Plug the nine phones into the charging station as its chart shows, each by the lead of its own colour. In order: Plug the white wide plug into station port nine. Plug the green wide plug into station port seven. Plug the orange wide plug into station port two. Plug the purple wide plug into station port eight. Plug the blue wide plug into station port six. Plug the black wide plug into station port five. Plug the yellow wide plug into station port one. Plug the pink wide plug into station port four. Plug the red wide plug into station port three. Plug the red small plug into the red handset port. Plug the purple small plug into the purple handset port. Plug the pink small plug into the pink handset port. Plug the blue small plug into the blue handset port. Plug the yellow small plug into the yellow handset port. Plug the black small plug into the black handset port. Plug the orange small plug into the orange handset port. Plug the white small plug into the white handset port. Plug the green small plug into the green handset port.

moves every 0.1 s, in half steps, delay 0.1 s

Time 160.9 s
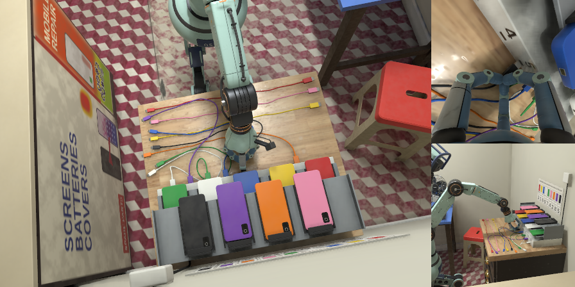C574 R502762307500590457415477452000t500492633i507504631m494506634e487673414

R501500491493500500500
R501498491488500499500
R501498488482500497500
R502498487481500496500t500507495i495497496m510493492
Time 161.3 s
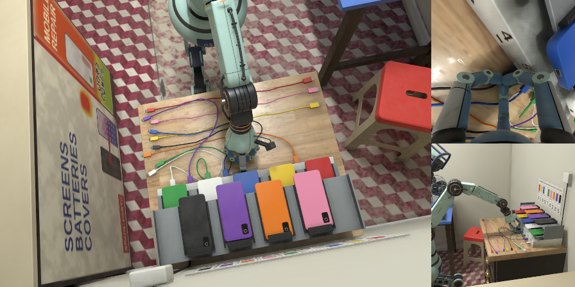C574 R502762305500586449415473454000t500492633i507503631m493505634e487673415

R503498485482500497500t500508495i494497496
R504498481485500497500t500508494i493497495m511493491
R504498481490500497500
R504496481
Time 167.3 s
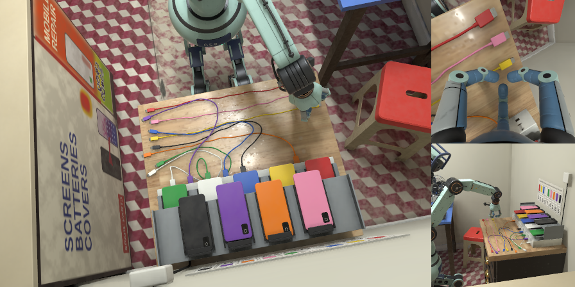C574 R556755349530595508569484429017t500484633i514508633m486508633e497673417

R503518502
R508536506
R510540507
R507536507500498500500
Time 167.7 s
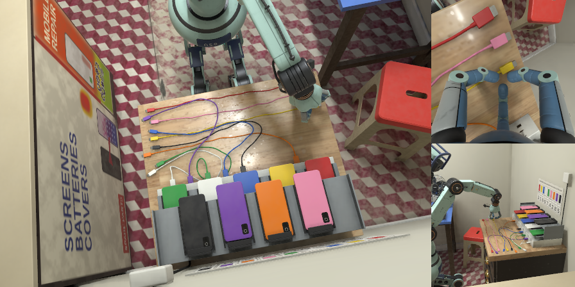C574 R557761350530595508569484429017t500484633i514508633m486508633e498674416

R502530504
R502520501
R500510500
R500510500
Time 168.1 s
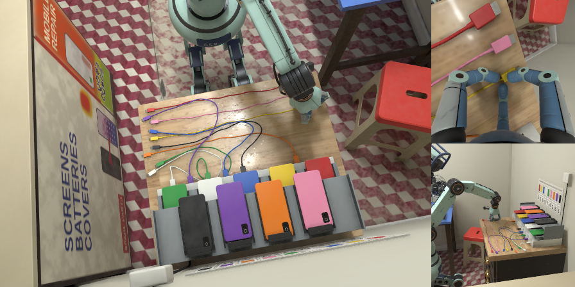C574 R558765350531595508569484430016t500484632i514508632m486508632e498674416

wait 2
Rt500504501i496498501m504497500
hold
Rt500504501
Rt500499500m504498500
Ri496497501m501500500
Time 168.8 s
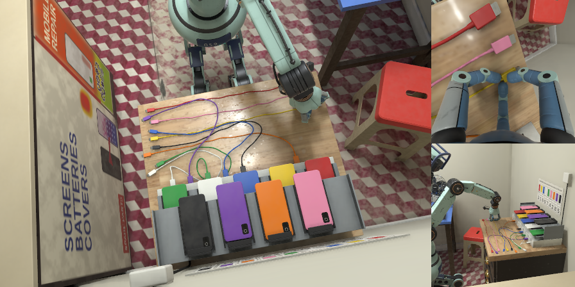C574 R558765350531595508569484430011t500487633i513507632m490506633e498674416

Rt500501499i500500501
Rt500504498i497499499m504498497
Rt500507497i494497497m507496495
Rt500507496i491495495m509494493
hold
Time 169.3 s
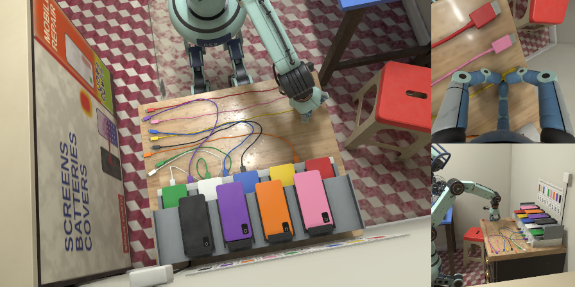C574 R557765350531595508569484430007t500489632i511506630m491506632e498674416

Rt500506497
Ri497499500m507495495
R503500500
R503490500
R498474499t500505497i496498499m508495494
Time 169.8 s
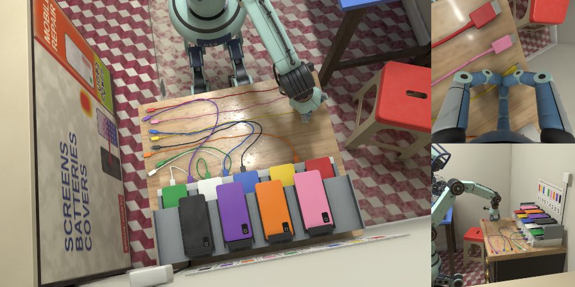C574 R558765350530595508569484430001t500491631i507504628m493505632e498674416

R491456499t500504498i498499500m505496496
R488448499
R488450499m506496496
R491462499
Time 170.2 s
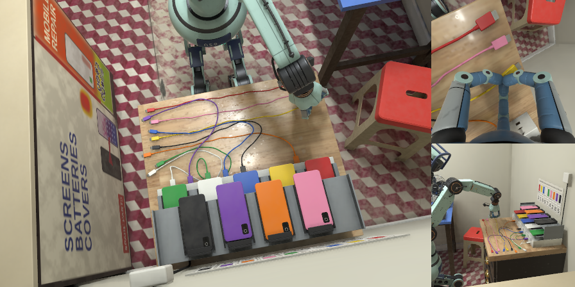C574 R556754350530595508569484430001t500491632i507504629m493505632e496672419

R496482499
hold
hold
hold
R500502490501514498500
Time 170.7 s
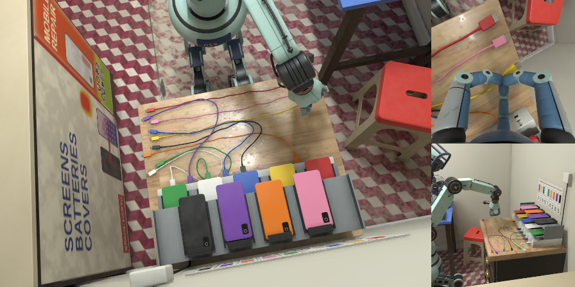C574 R555752350530595508569484429001t500491632i507504629m493505632e496672419

R500502483501526498500
R499502477501532498500
R499500477500534497500
R497502476500536497500
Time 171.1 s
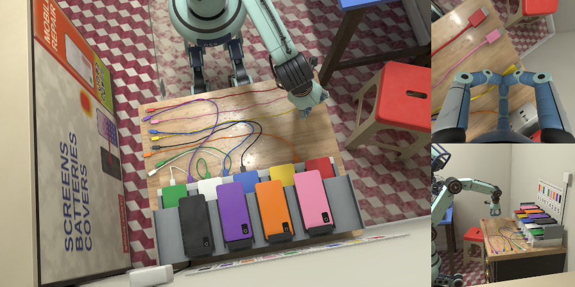C574 R555752346532595504557484419001t500491632i507504629m493505632e495672419

R497502476501536496500
R499502477501536496500
R499500477500534497500
R499500477500534497500
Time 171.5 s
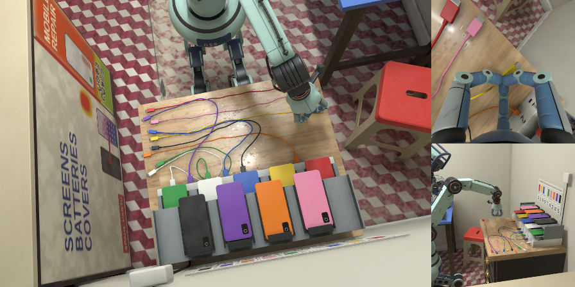C574 R555753340535594494529483406001t500491632i507504629m493505632e495671419

R499502477500534497500
R501502478500536497500
R501502478500536497500
R501504478500534497500
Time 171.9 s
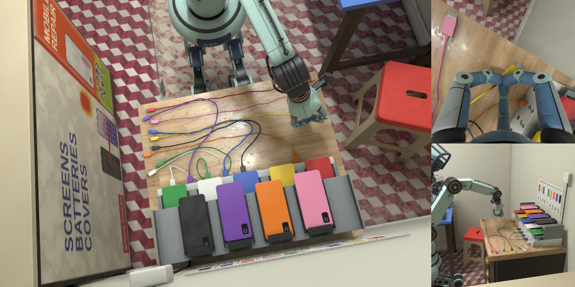C574 R555753335533593484502483402001t500491632i507504629m493505632e495671419

R500506480500534497500
R500506480501536496500
R500506480500536497500
R501506481500536497500
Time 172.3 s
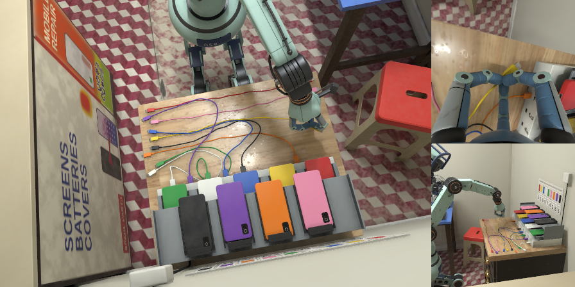C574 R554754330530592476475483405001t500491632i507504629m493505632e496672419

R503508482500534497500
R502510484500534497500
R502510484498534499500
R500512486497536498500
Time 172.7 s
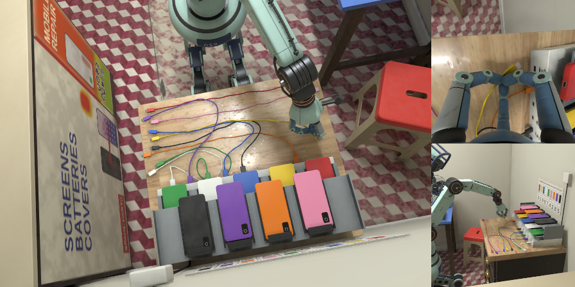C574 R555756326524592468451484414001t500491632i507504629m493505632e498673418

R502514487497536498500
R504514488498534499500
R504514488500536497500
R503514485498536496500
